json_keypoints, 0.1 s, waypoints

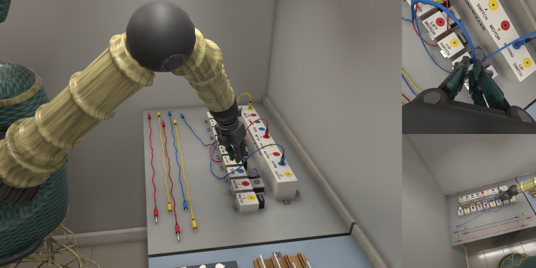R 724 -156 120, 36 16 -92, 40 -92 0, 12. Base. Camera 175 -1055 810, 36 78 -51, 91 -42 1
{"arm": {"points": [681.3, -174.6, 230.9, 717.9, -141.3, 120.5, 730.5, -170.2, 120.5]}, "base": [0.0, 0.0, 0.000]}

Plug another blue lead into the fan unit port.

{"arm": {"points": [681.3, -174.6, 223.0, 720.2, -146.6, 112.5, 728.2, -164.9, 112.5]}, "base": [0.8, 0.0, 0.000]}
